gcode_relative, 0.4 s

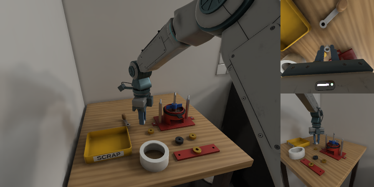R 639 47 46, 0 -1 -100, 88 -48 0, 19. Camera 123 159 407, 90 -18 -41, -22 -98 -4

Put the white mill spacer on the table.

G91 G1 X-0.5 Y1.4 Z-26.9 A0.0 B0.1 C-1.0 S9.3
